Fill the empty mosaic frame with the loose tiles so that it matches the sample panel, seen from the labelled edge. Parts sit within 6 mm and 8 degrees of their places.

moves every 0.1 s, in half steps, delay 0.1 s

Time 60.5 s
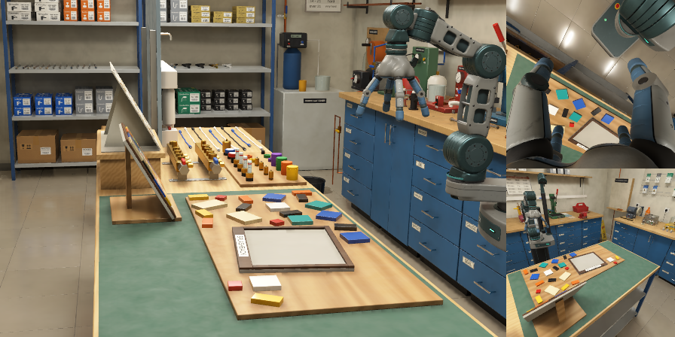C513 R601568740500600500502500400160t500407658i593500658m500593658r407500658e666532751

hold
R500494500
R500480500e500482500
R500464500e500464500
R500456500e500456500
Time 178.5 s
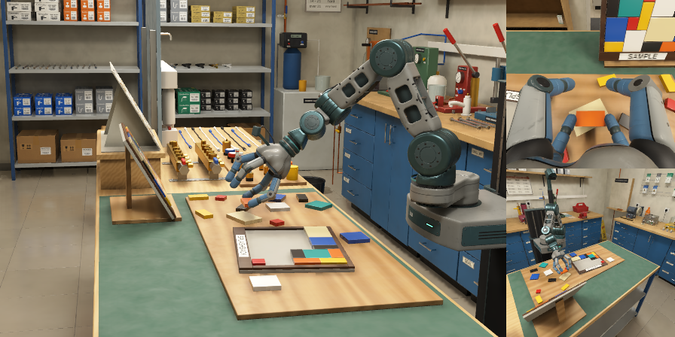C513 R496619706426566484530553579081t500451658i549500658m500551658r448500658e593528701

R509498393500506500500
R507500392502506501500
R507500392502506501500
R508500390500506500500
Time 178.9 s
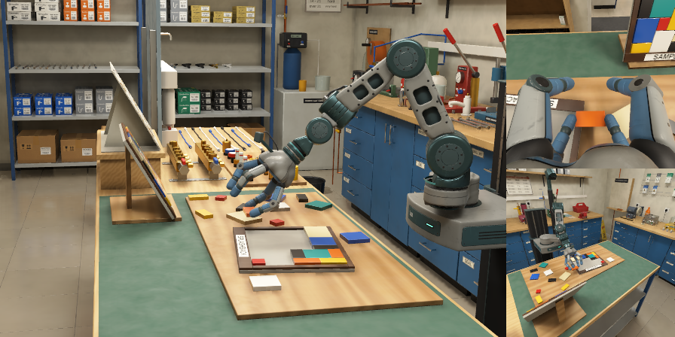C513 R497619683426566487534553578083t500449658i551500658m500551657r448500657e598527687

R507498392500506500500
R508500390500506500500
R508502390500506500500
R509504395502506501500r510500499
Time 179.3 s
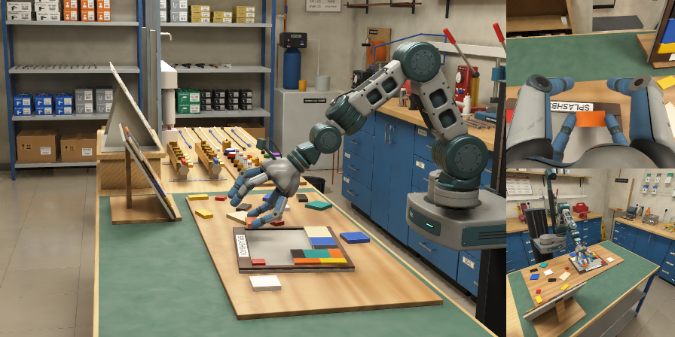C513 R499619659426566490538553576083t500449658i551500658m500551657r448500657e601529675

R508506405502504501500
R507508419500504500500m500492499
R503508439
R503508455500502500500
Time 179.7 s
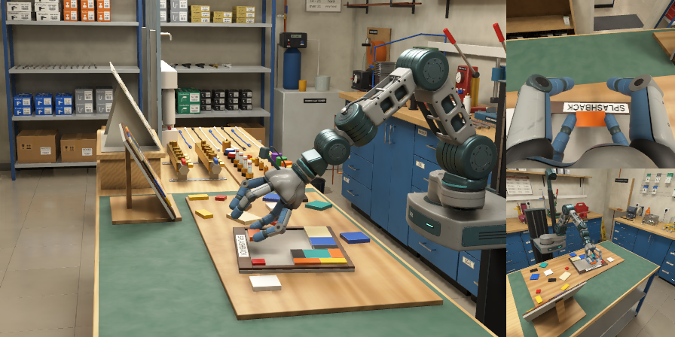C513 R500620639425566493540553575083t500449658i551500658m500551657r448500657e602533663

R503508472
R502510486
R501508496m500491499
R500506500
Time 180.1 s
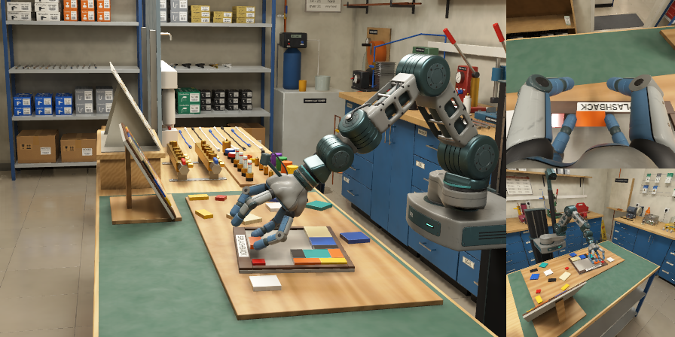C513 R501622632425566494541553574084t500449658i551500658m500551657r449500657e601536658

hold
hold
hold
hold
R504504499
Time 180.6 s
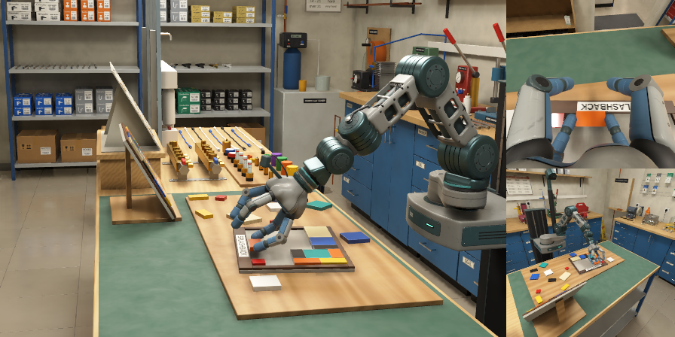C513 R501623632425566494541553574084t500449658i551500658m500552657r449500657e601536658

R507508498
R504514499
R500518500
R498518499m500490499
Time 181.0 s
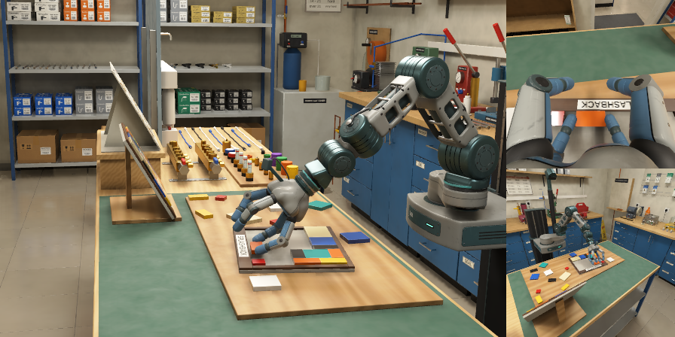C513 R502625632425566494541553574084t500449658i551500658m500552657r449500657e601536658

R496512499t500494500i506500500m500496499r504500499
R496502499t500491500i510500500m500501500r499500500
R498496501498500499500i509500500m500503500r497500500
R498490506484500500500m500504500r496500500
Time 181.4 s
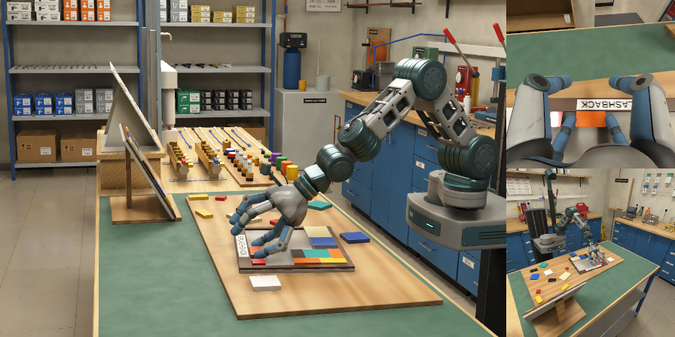C513 R501627631425566494541553574092t500442658i557500658m500553657r447500657e599538657

R498488506471500499500t500500499i501500500m500502500r498500500
R499490481478500498500t500501500i499500500m500503500r497500500
R503498455m500503500r497500500e506514483
R505500456r497500500
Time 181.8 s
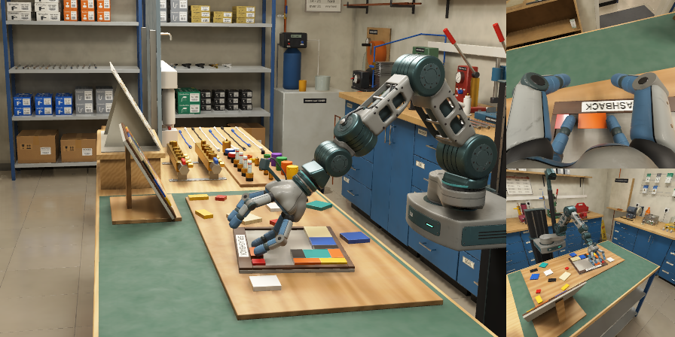C513 R501625629426565485542563566096t500441657i559500658m500556658r444500657e599536661

R503500480m500502500
hold
Rr499500500
hold
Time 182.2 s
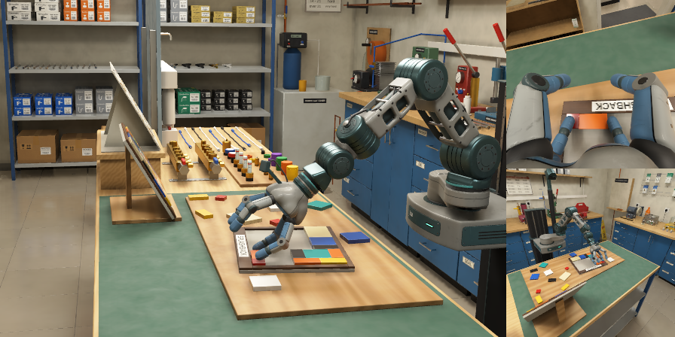C513 R501625625426565485541563566099t500441658i559500658m500559657r442500657e600538658

R501502498
Rm500499500
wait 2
R500486508
R499470518m500499500
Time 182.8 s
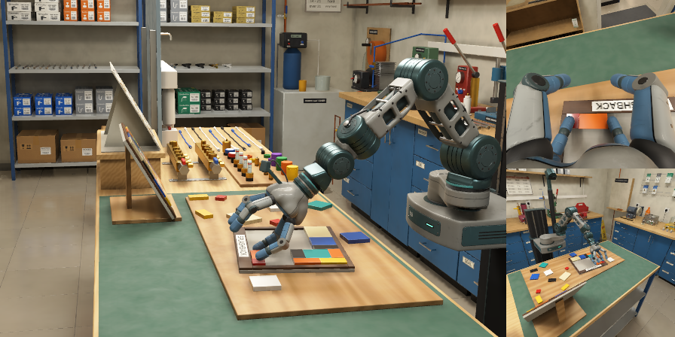C513 R501625625426565485541562566099t500441658i559500658m500559657r442500657e600538658

R492468531500498500500
R484478537502496501500i499500500m500499500r501500500
R476488552502494499500t500504500i494500500m500494500r506500500
R473490565502490499500t500500499i499500500m500499500r501500500
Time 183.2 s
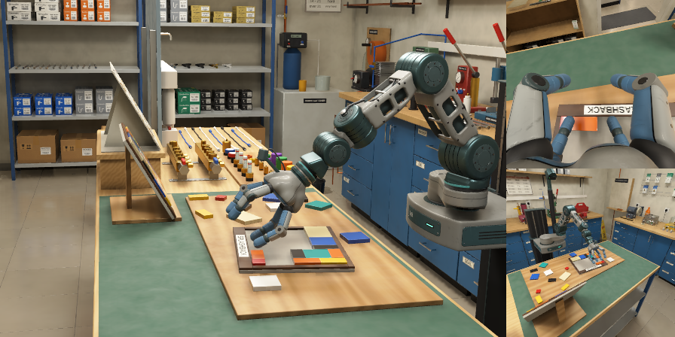C513 R499620631426565484540562568098t500441658i559500658m500558657r442500657e602534662

R467492580502488501500t500504499i494500499m500493499r507500499
R463496587504488501500t500499500i501500500m500501500r498500500
R462498591504488501500
R462498591504488501500t500499500
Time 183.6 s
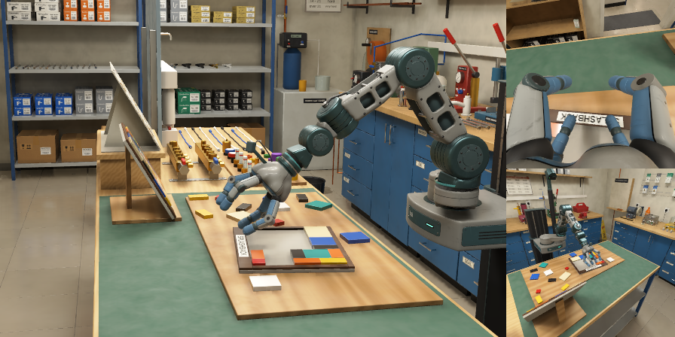C513 R492619648428566479534560573092t500444657i555500657m500554657r446500657e596532672

R462500591502488501500
R462500589502486501500
R462500589504486501500
R462500589504488501500
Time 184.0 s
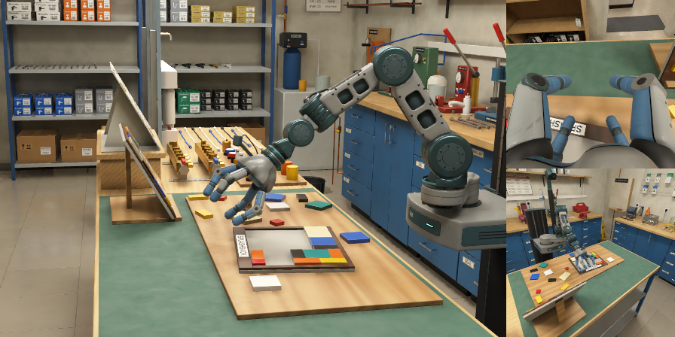C513 R484618668429566474526558577094t500443657i556500658m500556657r443500657e588532684

R462500589504488501500
R464500590504488501500
R464502590501486502500e461524564
R464504590501486502500
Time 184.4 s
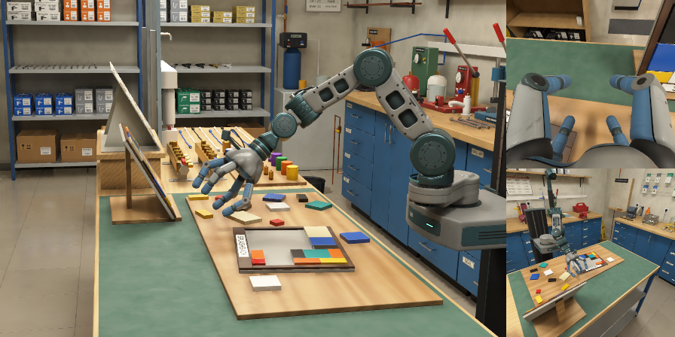C513 R476618687431566470519556581094t500443657i557500658m500556657r443500657e579534697

R464506590503488503500
R463508587504488501500
R469510572502490501500
R477510558501492502500
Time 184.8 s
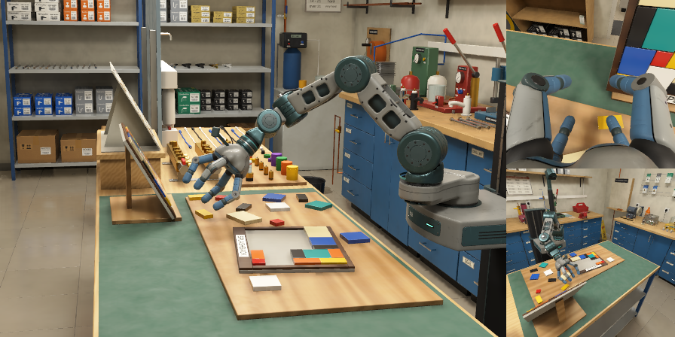C513 R469620706434566466510554584094t500443657i557500658m500556657r443500657e570540712

R486512540
R492512525500498500500
R495508511500498500500
R499504502
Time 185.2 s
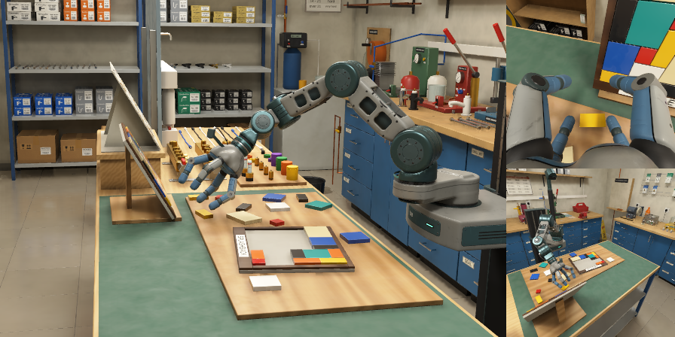C513 R466622714434566464507553584094t500443657i557500658m500556657r443500657e565544720

hold
hold
hold
R497516503
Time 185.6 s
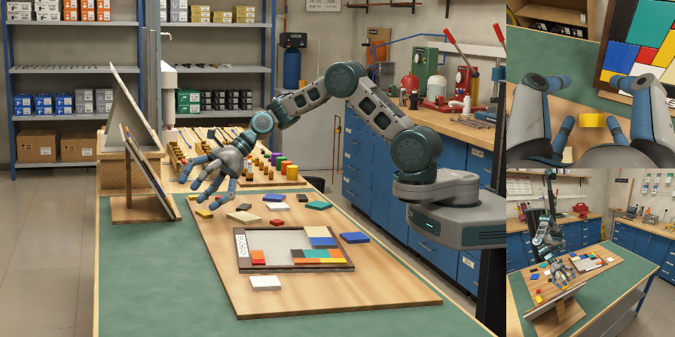C513 R466623713434566463507553584094t500443657i557500658m500556657r443500657e565544720

R497530503
R497532503
R500524500
R500514500
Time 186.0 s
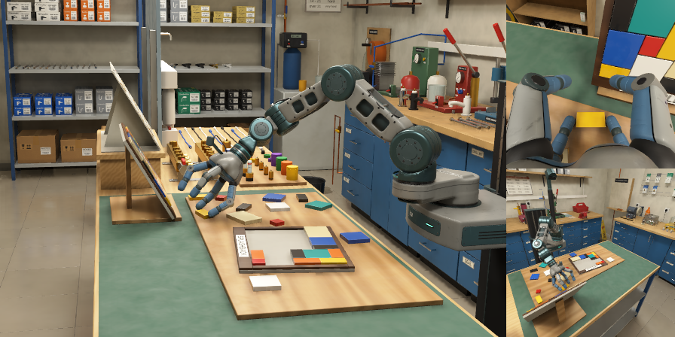C513 R465628714434566464507553584094t500443657i557500658m500556657r443500657e563546722

R500512500t500505501i495500500m500495500r505500500
R502510501t500505500
R500512500t500505500i495500500m500495500r505500500
Rt500505500i495500500m500501500r499500500
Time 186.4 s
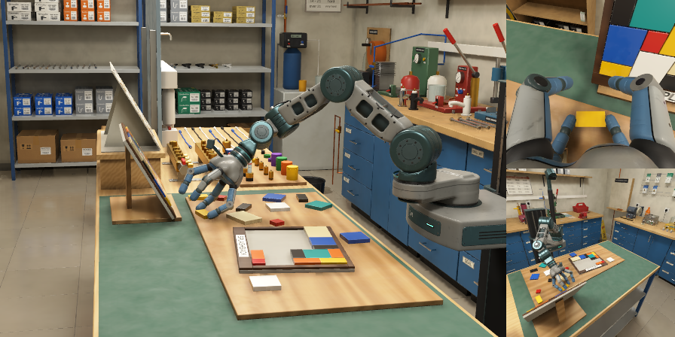C513 R465630714434566464506553584086t500447657i553500658m500553657r447500657e562547722

Rt500502500i496500499m500496500r504500500
Rt500508499i487500498m500486498r514500498
Rt500514496i477500494m500474494r526500494
R501508498t500516496i475500493m500471493r529500493
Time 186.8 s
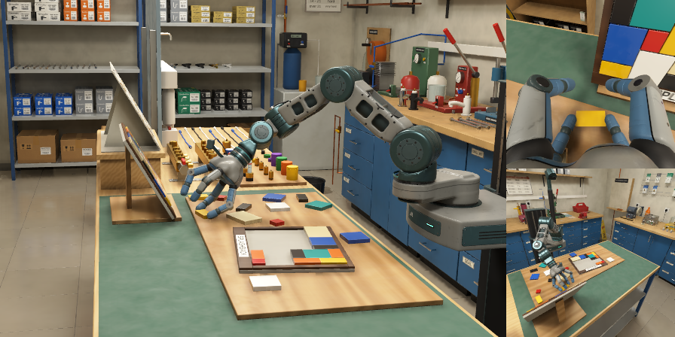C513 R465630714434566464507553585079t500453657i545500657m500551657r449500657e562548722

R501504498t500496501i507500501m500497500r503500500
R501490498i516500504m500497501r503500501
R501476496m500496501r504500501
R508462484499504502500m500494500r506500500
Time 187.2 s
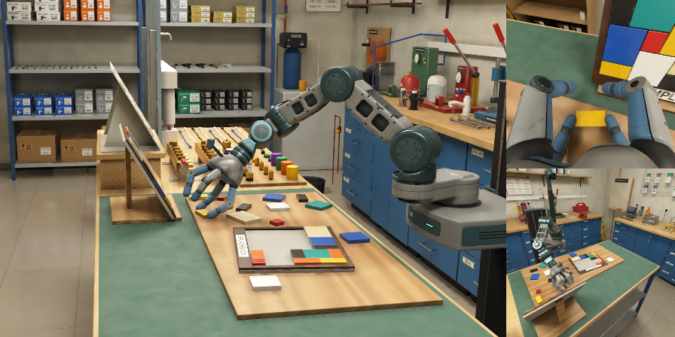C513 R465629714435566464507553585079t500454657i543500656m500552658r448500658e563547722

R521458468499508502500m500493500r507500500
R533464451500512500500m500492499r508500499
R543476439501516498500t500498500i502500500m500493499r507500499
R550484426500518500500i502500500
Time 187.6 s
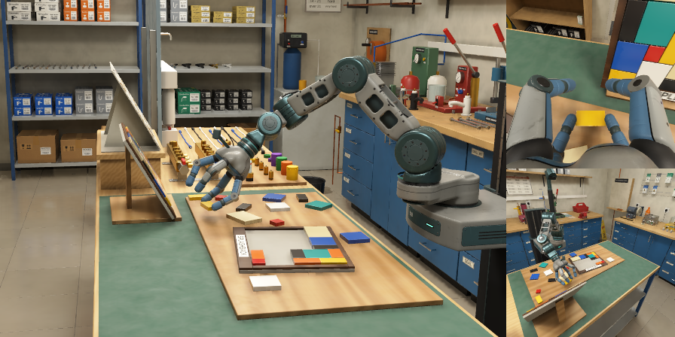C513 R471621706432566468512553584080t500452657i548500657m500552658r448500658e569540714

R557490418502520501500m500493498e570468415
R559496414502522499500m500492498r508500498e570474413
R560498412501522498500
R559502414500522500500m500491498
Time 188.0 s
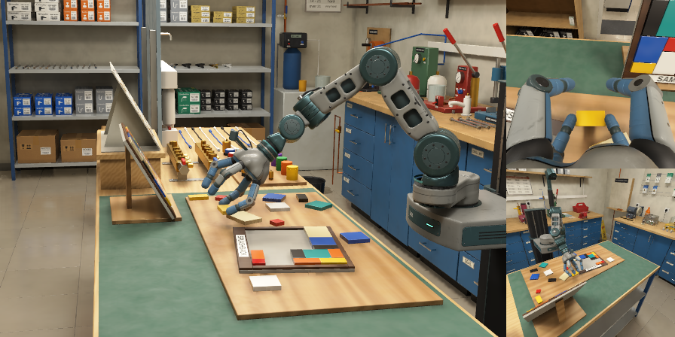C513 R483619689428566479525553581082t500451657i549500657m500552658r448500658e583533697

R559504416500522500500r509500498
R553506423502518499500
R544508435502516499500t500498500i502500500m500492498r508500498
R531508452500514500500m500492499r508500499
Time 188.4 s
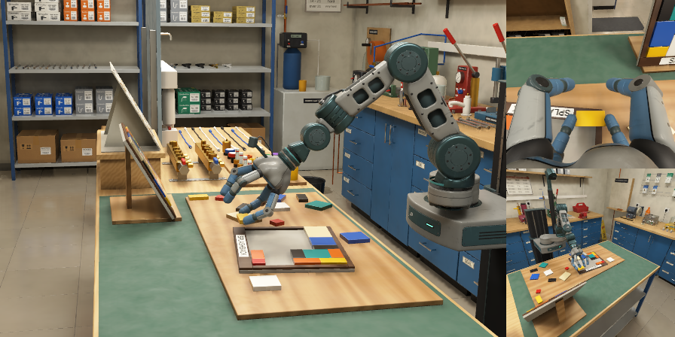C513 R495620672426566489536553577082t500451657i549500657m500551657r449500657e596530682

R524508465500510500500
R514510477
R507512487
R503510495500502500500
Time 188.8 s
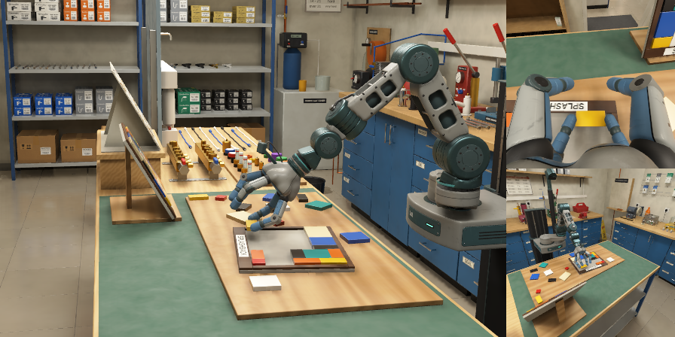C513 R499622665425566494540553574083t500449657i551500657m500552657r448500657e600530676

hold
hold
R500502500
hold
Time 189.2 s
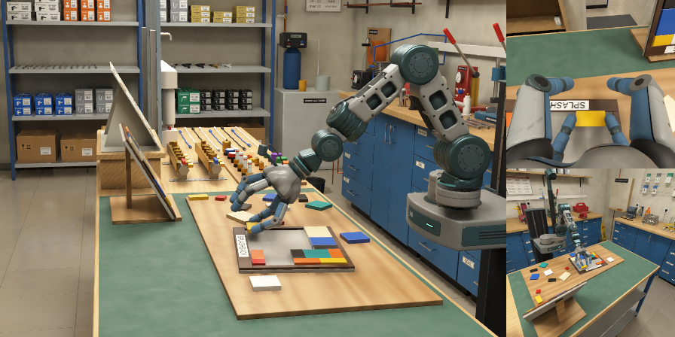C513 R499623665425566494541553574083t500449657i551500657m500552657r448500657e600530675

R500500500
hold
Rr509500499
R500502500
R502508499
R502514499m500491499
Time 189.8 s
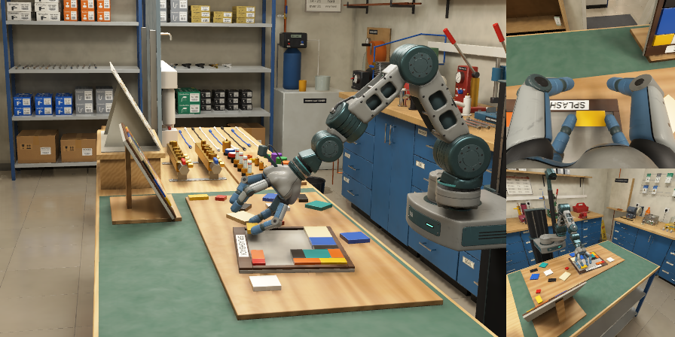C513 R499624665425566494541553574084t500449657i551500657m500552657r449500657e600530675

R500518500
R498516499
R496512501t500494500i507500500m500497500r502500500
R496502501t500491500i510500500m500502500r498500500
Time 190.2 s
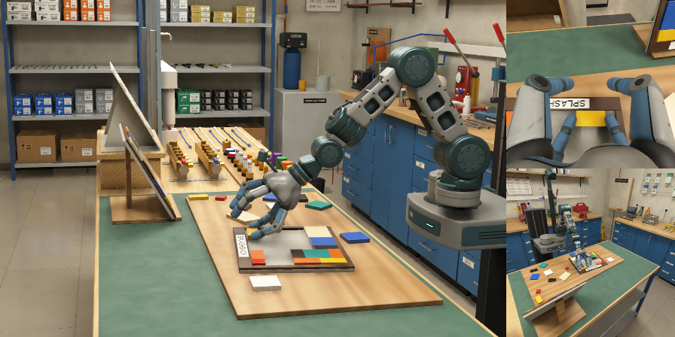C513 R499627665425566494541553574084t500449657i551500657m500552657r449500657e598532675

R498496499504500499500m500504500r496500500
R499490496516500500500i505500500m500505500r496500500
R497486495528500503500t500500501i500500501m500503500
R496490514522500502500t500501500i499500500m500503500r497500500
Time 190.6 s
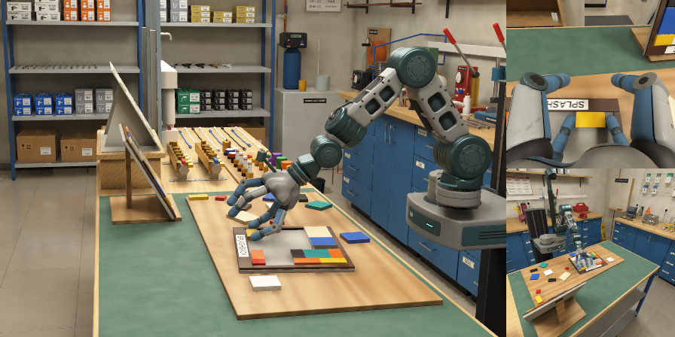C513 R498626664425566499541547578096t500440657i560500657m500556658r445500658e598532673

R497498536t500501500m500502500
R496500538r498500500
R497500518
hold
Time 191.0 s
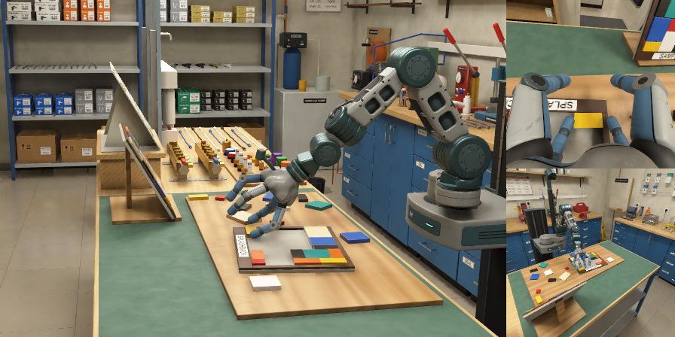C513 R498625670424565504541542581097t500441657i559500657m500558658r441500658e598532673

R501500504
hold
hold
hold
R500486492
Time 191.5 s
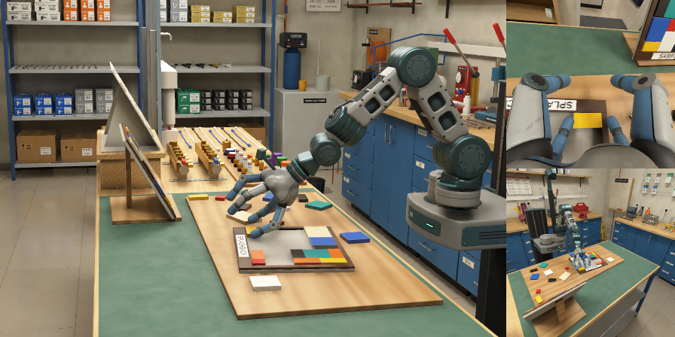C513 R498625670424565504541542581097t500441657i559500657m500558658r440500658e598532673

R501472488r502500500
R507470504500498500500
R511478530498496501500t500501500i499500500m500499500r501500500
R515486560496494499500t500504500i494500500m500494500r506500500
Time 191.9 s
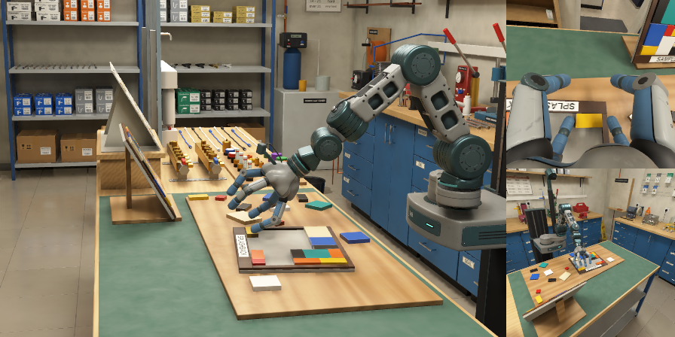C513 R499621669424565504540542581097t500441657i559500657m500558658r442500658e601530674

R521490580494494498500t500501500i499500500m500499500r501500500
R525494593494494498500t500501500i499500500
R527498602494492498500
R526498606492492498500i501500500e501494558
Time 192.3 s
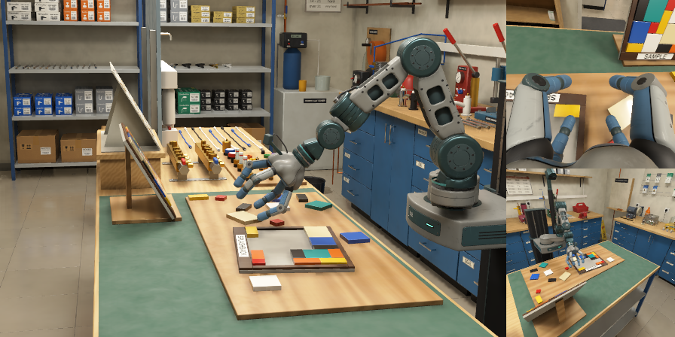C513 R503618685425566499538545581093t500443657i556500657m500555658r444500658e604526683

R526500608492492500500e499500560
R528502606492490500500
R528506606492490498500
R528508608492492498500
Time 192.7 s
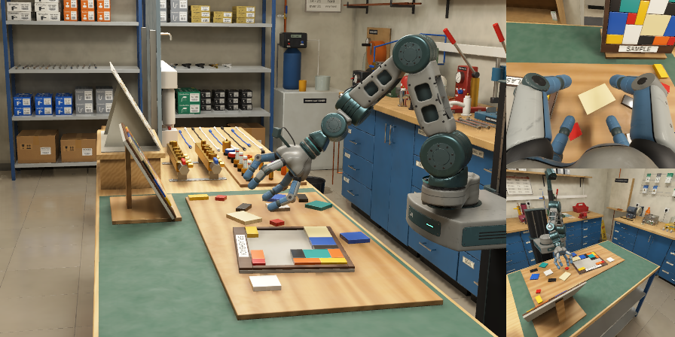C513 R509618708425566491533549581094t500443657i557500657m500556657r443500658e604525696

R527508604494492498500
R522510590494494498500
R517512570494494498500
R513512547
